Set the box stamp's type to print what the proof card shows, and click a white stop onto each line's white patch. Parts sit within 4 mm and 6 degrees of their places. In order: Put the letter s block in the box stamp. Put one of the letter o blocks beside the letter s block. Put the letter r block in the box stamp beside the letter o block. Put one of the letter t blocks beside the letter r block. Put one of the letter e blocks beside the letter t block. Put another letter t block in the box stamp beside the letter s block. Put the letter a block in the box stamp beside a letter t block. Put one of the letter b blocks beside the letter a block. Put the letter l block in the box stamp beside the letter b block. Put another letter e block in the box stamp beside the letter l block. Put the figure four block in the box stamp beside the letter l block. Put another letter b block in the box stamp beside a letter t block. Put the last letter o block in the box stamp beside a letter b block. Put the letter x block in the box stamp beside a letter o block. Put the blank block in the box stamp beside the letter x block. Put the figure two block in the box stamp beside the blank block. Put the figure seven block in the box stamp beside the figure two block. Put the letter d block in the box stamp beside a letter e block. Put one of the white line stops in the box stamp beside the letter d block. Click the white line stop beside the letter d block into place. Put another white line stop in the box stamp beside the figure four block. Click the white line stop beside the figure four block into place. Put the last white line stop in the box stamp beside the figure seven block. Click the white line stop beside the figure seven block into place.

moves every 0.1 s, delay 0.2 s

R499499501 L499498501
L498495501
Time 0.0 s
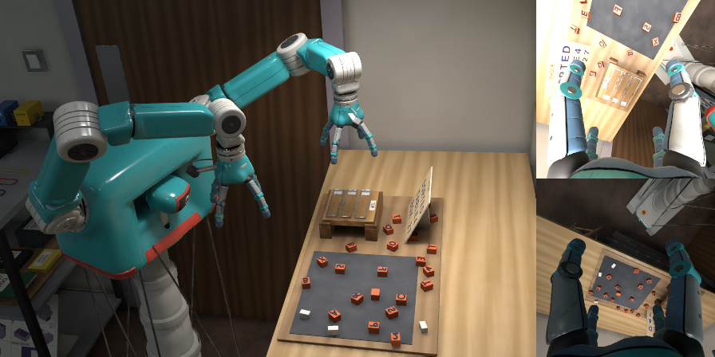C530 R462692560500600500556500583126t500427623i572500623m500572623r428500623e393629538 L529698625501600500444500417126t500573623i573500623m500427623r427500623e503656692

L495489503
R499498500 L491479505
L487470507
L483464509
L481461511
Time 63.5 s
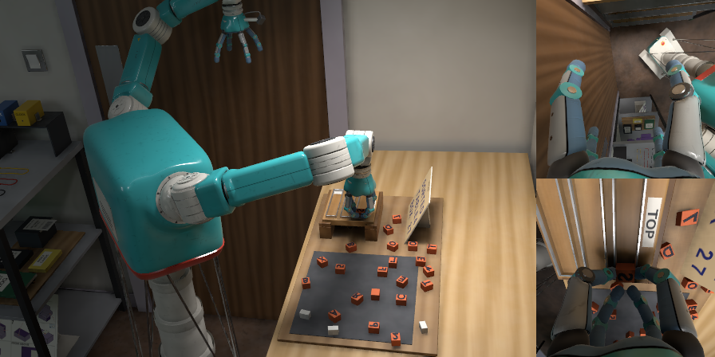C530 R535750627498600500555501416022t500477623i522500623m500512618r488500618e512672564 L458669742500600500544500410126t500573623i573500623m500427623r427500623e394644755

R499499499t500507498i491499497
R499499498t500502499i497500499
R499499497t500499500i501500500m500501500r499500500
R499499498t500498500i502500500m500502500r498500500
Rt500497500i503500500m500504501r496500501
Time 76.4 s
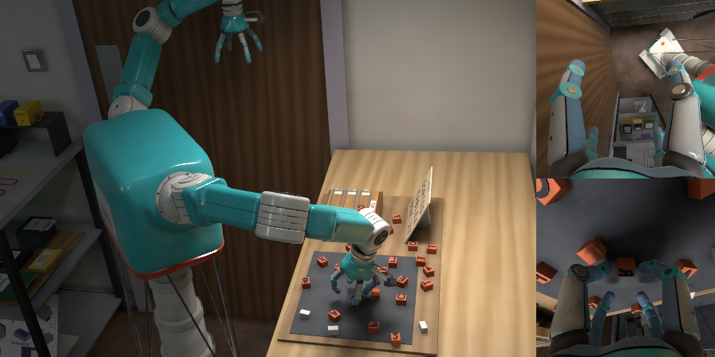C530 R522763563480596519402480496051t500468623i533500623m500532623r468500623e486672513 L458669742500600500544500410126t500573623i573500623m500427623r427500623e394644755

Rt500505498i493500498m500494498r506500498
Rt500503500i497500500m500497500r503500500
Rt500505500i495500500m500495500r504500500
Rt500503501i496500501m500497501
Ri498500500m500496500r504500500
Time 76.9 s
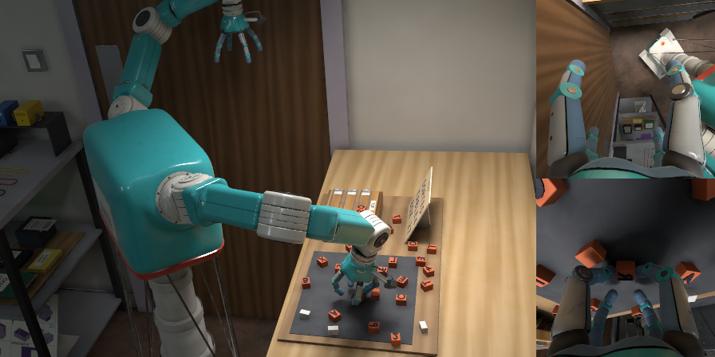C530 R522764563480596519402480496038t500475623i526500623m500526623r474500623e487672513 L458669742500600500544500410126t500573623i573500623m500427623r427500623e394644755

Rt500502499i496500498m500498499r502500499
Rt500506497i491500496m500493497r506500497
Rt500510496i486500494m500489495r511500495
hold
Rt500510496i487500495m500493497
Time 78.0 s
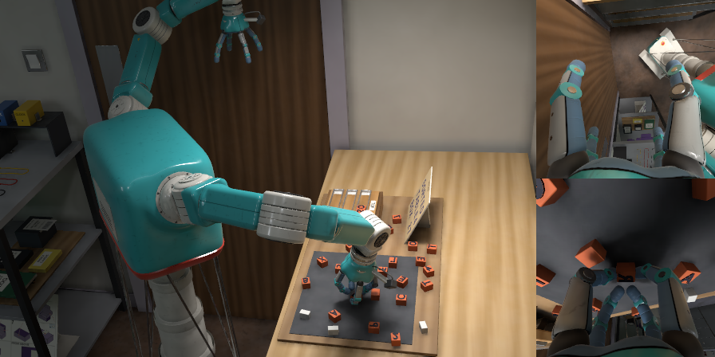C530 R522764563480596519402480496020t500478623i523500623m500511618r488500618e487672513 L458669742500600500544500410126t500573623i573500623m500427623r427500623e394644755

R500485502500498499500
R502482515500489497500
R504479531500478495500
R507477546499467493500e525489531
R509476555498459493500
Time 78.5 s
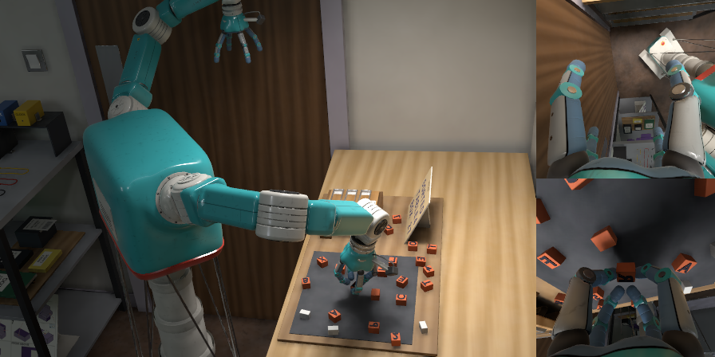C530 R522757567481597517403484484020t500478623i523500623m500511618r488500618e486671513 L458669741500600500544500410126t500573623i573500623m500427623r427500623e394644755

R509475562498453493500
R510477566497449495500
R511479568496448497500e528493572
R511482568495448499500e521496576
R510485567495449502500e514502578
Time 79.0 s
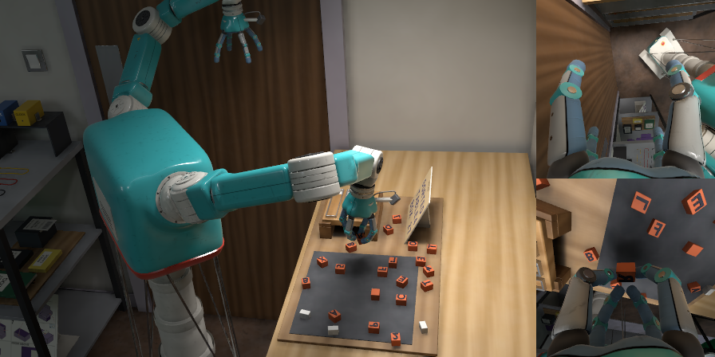C530 R529745599486599497446490416020t500478623i523500623m500511618r488500618e503666537 L458669741500600500544500410126t500573623i573500623m500427623r427500623e394644755

R509489563494451504500
R508494556494456506500
R507500546494463507500
R504506530495473505500
R502509515496482504500
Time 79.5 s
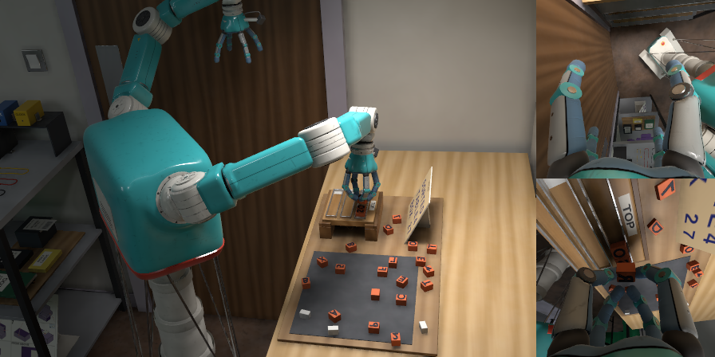C530 R537739635490596474538479410020t500478623i523500623m500511618r488500618e511671585 L459669742500600500544500410126t500573623i573500623m500427623r427500623e394644755

R501506505498491502500
hold
hold
hold
hold
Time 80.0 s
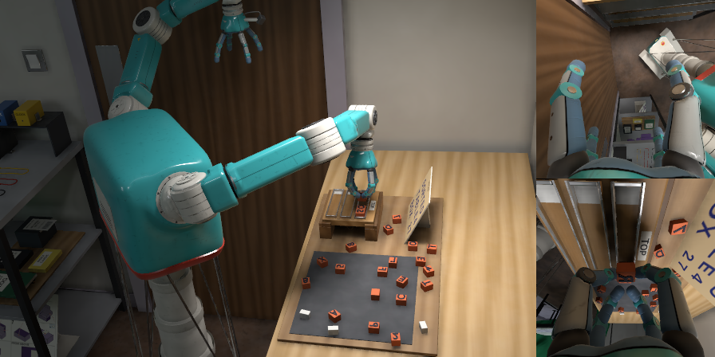C530 R537742639492595469554478419020t500478623i523500623m500511618r488500618e510675593 L459669742500600500544500410126t500573623i573500623m500427623r427500623e394644755

R499502500500501499500
R499506500500502498500
R498509500500502498500
R498509499
R499508499
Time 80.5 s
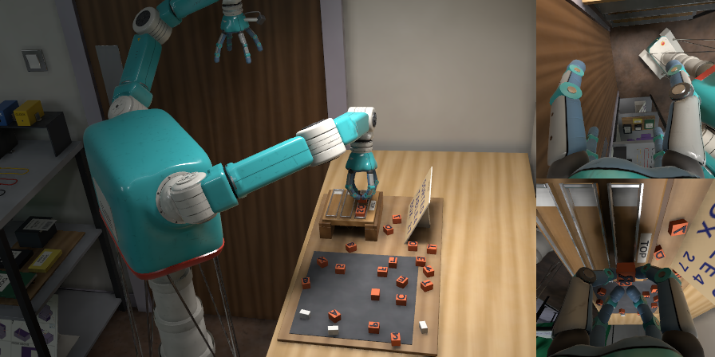C530 R537744639493595469551477417020t500478623i523500623m500511618r488500618e510676592 L459669742500600500544500410126t500573623i573500623m500427623r427500623e394644755

R499506498
R499504498
R499502498
hold
hold
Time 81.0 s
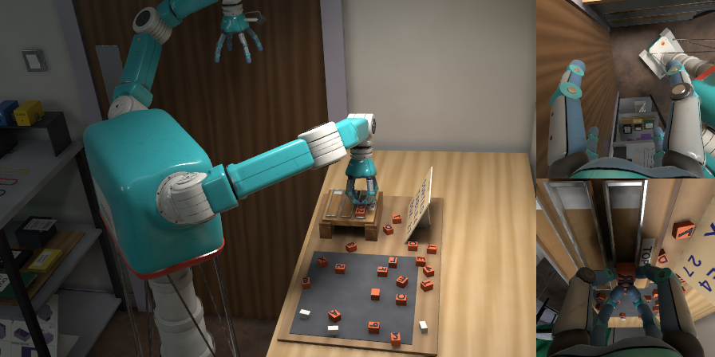C530 R537749638493595469551476417020t500478623i523500623m500511618r488500618e511678592 L459669742500600500544500410126t500573623i573500623m500427623r427500623e394644755

R499499500
Rt500507497i489501496
R499498499t500503499i496500499
R499498498t500499500i501500500m500501500r499500500
R499498498t500498500i502500500m500502500r498500500
Rt500497500i503500500m500504501r496500501
R499496499t500496500i503500500m500505501r495500501
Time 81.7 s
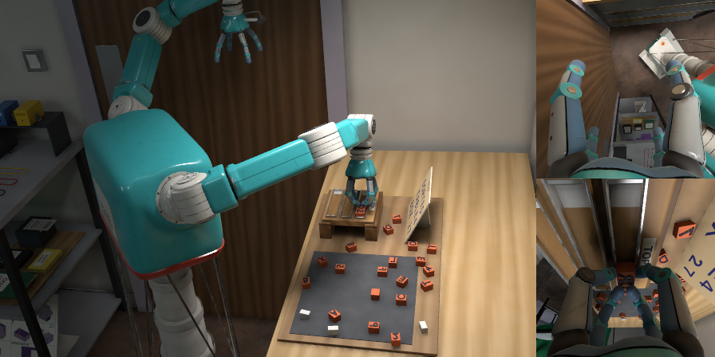C530 R537749638493595469551477417021t500477623i525500623m500511618r488500618e511678592 L459669742500600500544500410126t500573623i573500623m500427623r427500623e394644755

R499494499
R499490500m500506501r495500501
R500486499t500498500m500510503r491500503
R505482490502498501500t500495500i504500500m500513503r487500503
R511480478505494502500m500512503r488500503
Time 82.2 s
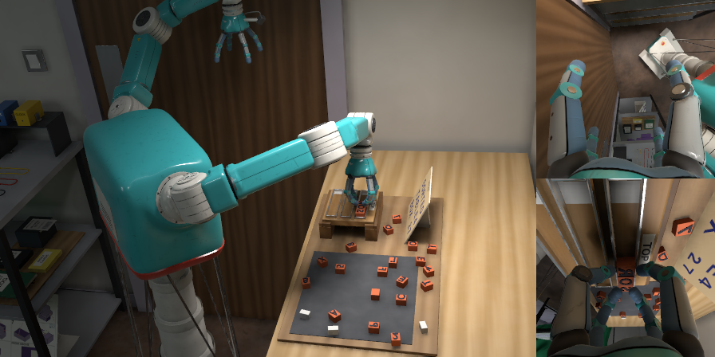C530 R537747638493595469551477417030t500473623i528500623m500516619r483500619e511676591 L459669742500600500544500410126t500573623i573500623m500427623r427500623e394644755

R518485463506491503500m500509502r491500502
R523494452506489502500
R526503444506487502500m500503501e503498446
R528510439507486501500e501501447
R528514437506485501500
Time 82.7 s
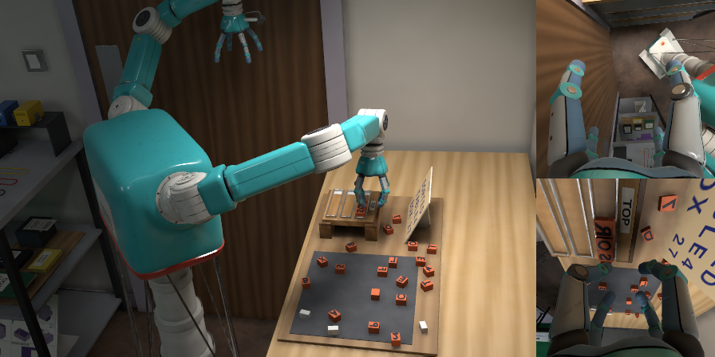C530 R544740623494597476561485423050t500468623i532500623m500531623r469500623e512672574 L458669742500600500544500410126t500573623i573500623m500427623r427500623e394644755

R528517437506484500500
R528519438506484500500
R527521439505485499500r499500500
R524521444504487499500
R521519450503489499500
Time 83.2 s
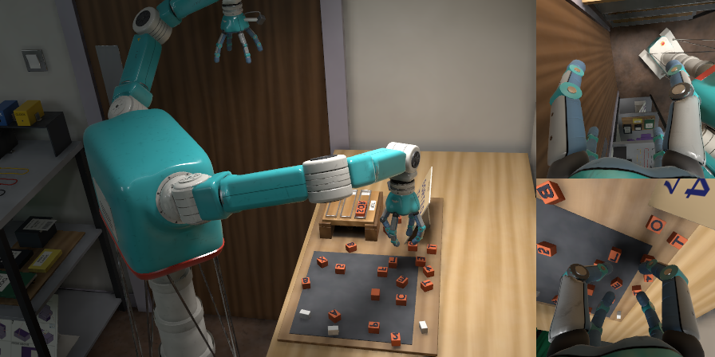C530 R560750585499599487583494444051t500468623i532500623m500532623r469500623e509677543 L459669742500600500544500410126t500573623i573500623m500427623r427500623e394644755

R516515462502492499500
R510510474501495499500
R504505488501497499500
hold
R499499500
